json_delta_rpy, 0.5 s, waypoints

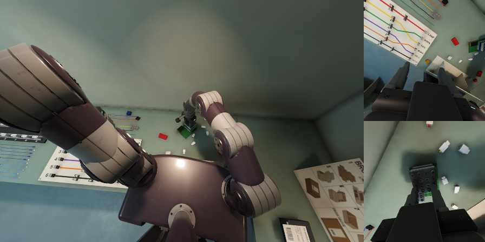R 472 63 90, 2 -1 -100, -55 -83 0, 36. L 191 416 402, 0 0 -100, 49 -87 0, 74. Base. Head 12 60. Camera 7 16 929, 49 10 -87, 21 -98 0

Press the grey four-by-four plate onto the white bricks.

{"right": {"position": {"x": 0.0, "y": 0.3, "z": 4.9}, "rotation": {"roll": 0.1, "pitch": 0.0, "yaw": 0.0}}, "left": {"position": {"x": 0.0, "y": 0.1, "z": -0.1}}, "base": {"forward": -0.1, "left": 0.0, "turn_left": 0.0}}
